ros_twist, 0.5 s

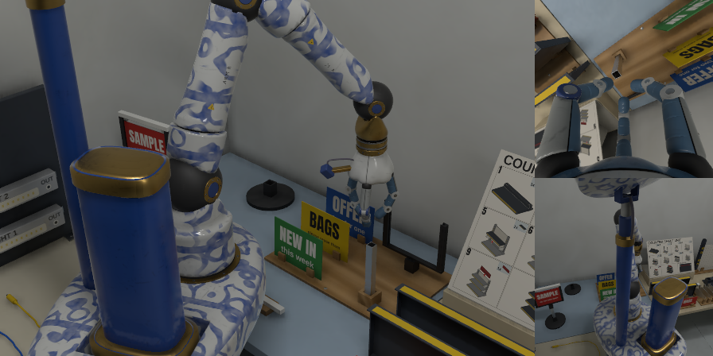R 289 -278 215, 0 0 -100, 100 3 0, 27, tips 0 -26 146, 17 10 145, -17 10 145. Base. Camera -1015 -550 1071, 81 30 -50, 33 -94 -4

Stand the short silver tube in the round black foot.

twist: {linear: {x: -0.010, y: -0.012, z: -0.048}, angular: {x: 0.01, y: 0.00, z: -0.68}}
gripper: {position: 0.034}
thumb: {thumb_x: 0.000, thumb_y: -0.011, thumb_z: 0.007}
index: {index_x: 0.023, index_y: 0.013, index_z: 0.011}
middle: {middle_x: -0.023, middle_y: 0.013, middle_z: 0.011}
cmd_vel: {linear: {x: 0.000, y: 0.000}, angular: {z: 0.000}}
